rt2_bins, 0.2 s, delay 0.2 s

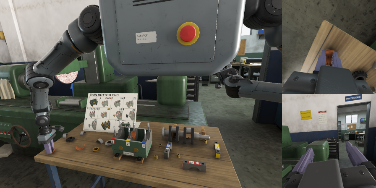R 526 -207 1280, 97 14 21, 12 -99 11, 94. L 115 734 819, -1 1 -100, 94 33 0, 20. Base. Camera -451 -60 1370, 91 30 -28, 30 -95 -5

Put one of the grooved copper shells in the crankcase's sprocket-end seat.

0 128 128 128 128 128 128 0 134 112 140 128 128 108 254 128 128 128
